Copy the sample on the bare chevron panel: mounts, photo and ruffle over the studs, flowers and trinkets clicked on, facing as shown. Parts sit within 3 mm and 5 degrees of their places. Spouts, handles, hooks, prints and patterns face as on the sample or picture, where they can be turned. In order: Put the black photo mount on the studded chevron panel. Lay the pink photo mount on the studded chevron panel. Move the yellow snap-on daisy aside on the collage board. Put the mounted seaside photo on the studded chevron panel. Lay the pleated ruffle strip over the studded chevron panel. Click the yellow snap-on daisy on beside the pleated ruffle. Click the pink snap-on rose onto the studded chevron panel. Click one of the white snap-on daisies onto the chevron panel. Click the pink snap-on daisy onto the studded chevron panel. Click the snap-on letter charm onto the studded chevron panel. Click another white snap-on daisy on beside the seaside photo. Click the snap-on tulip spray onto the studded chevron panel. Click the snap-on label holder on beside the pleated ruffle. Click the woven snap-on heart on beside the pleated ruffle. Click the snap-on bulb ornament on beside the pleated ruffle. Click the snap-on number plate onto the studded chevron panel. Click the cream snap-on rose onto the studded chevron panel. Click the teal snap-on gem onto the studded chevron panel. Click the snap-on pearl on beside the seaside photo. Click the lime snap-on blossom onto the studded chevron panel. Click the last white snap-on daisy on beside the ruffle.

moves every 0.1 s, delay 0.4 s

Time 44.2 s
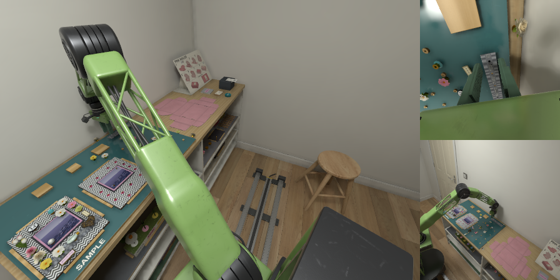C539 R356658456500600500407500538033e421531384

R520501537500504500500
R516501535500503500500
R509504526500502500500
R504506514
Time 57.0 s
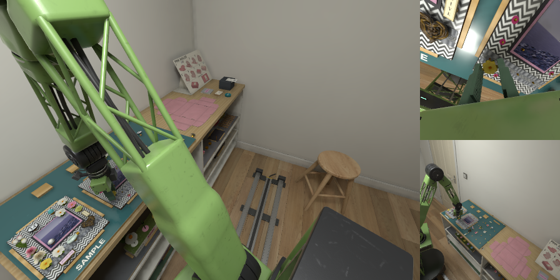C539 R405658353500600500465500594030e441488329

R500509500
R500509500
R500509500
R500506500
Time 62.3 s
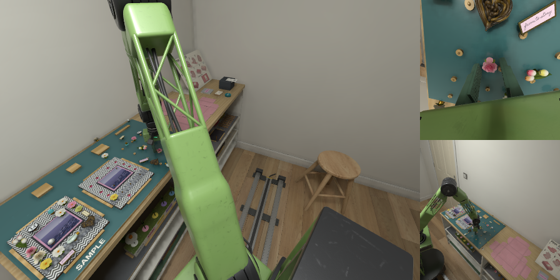C539 R434666426500600500403500476031e461502376

hold
R500495500
R498488498
R494478491
R487474483
R478479471499499500500
R470489461499497500500
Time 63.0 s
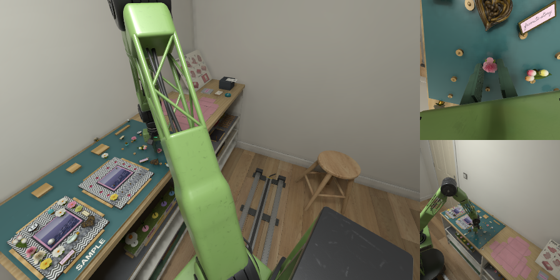C539 R434665426500600500403500476027e462501376

R465496454500497500500
R464498451500497500500
R463501451
R463500452499498500500
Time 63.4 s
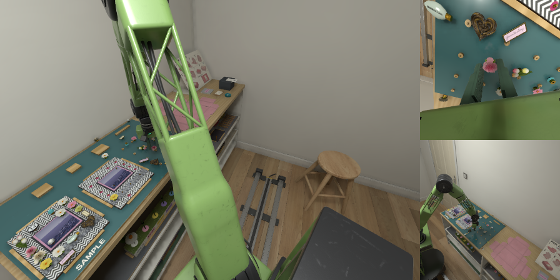C539 R429656419500600500403500476027e461495366

R463500451499497500500
R463500451500497500500
R463500451500498501500
R465501452499498501500
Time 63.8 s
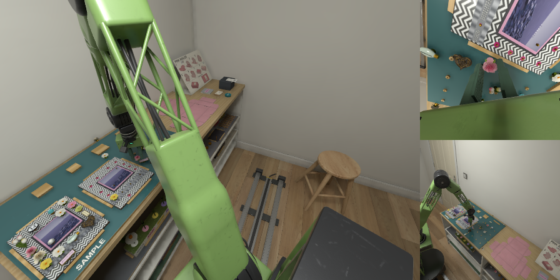C539 R414655399500600500404500472027e452493353

R469504458499498500500
R474508466500498500500
R483509479
R492508490499499501500
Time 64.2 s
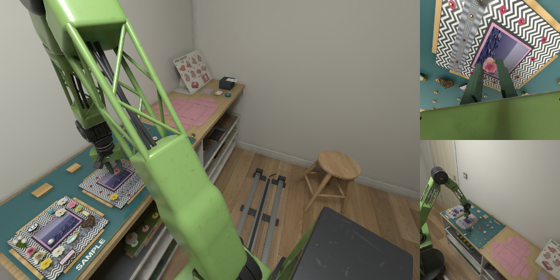C539 R398655378500600501405501468027e442491341

R497505497
R499502499
hold
hold
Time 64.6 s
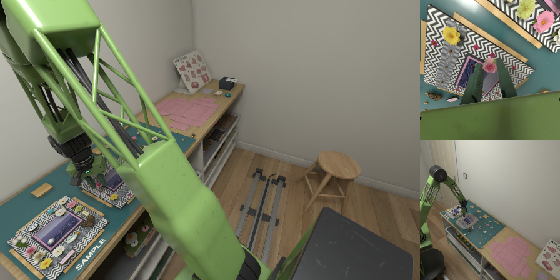C539 R387658363500600501406501466027e434493333

R500500500
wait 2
R500505500
R500509500
R500510500
R500508500
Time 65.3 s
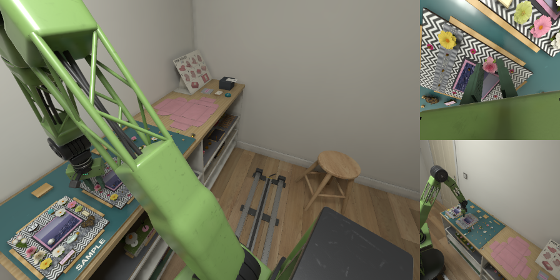C539 R386659362500600500406500466028e433494333

R500509500
R500509500
R500506500
hold
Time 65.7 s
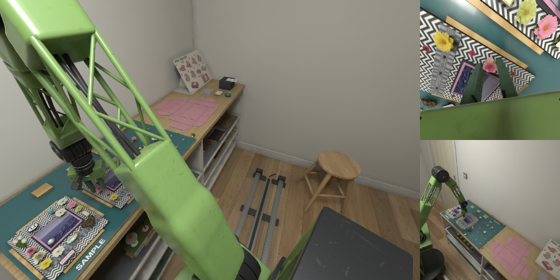C539 R386662362500600500406500466028e430495335

R500503500
R500501500
hold
hold
R500501500500500500510
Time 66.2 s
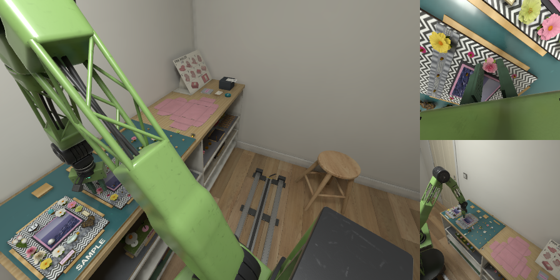C539 R386664362500600500406500466027e429497336

R500501500500500500507
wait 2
R500496500
R500491500
R502485503
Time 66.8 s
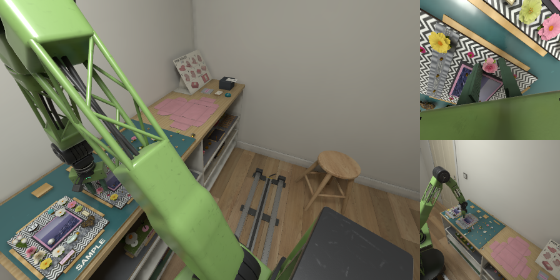C539 R386664362500600500406500465035e429497336

R504482510
R509485523500501500509
R515492538
R520498549
R523500556
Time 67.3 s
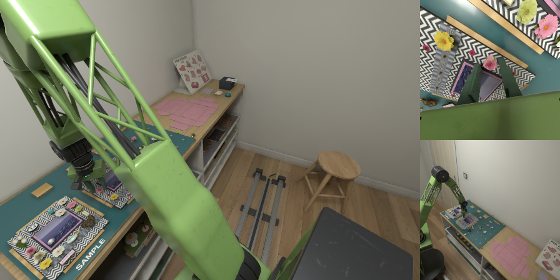C539 R387661362500600500406500465035e432495334

R524501559
R525501559
R524500559501501500500
R524500559
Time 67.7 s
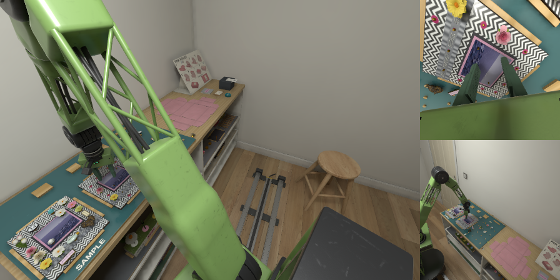C539 R392657377500600500406500466044e438493341

R524500559
R525501559500501499500
R525500559
R524500559
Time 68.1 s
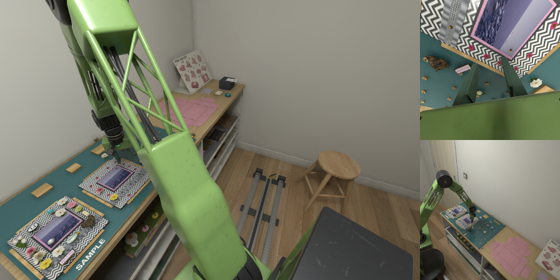C539 R403657402500600500406499467044e446497356

R522501555
R519501549
R515502536
R508504521
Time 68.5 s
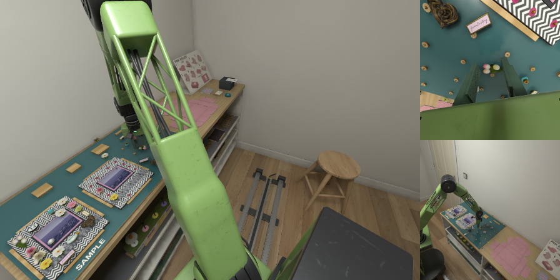C539 R413657428500600499405500468044e453501370

R503505508501501500500
R501504503
hold
hold
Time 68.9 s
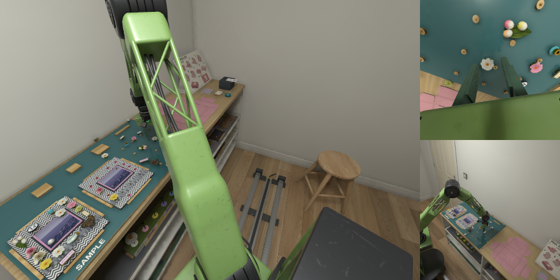C539 R421657448500600499405500468044e458507382

hold
hold
R499505500500505500500
R499511499500510500500
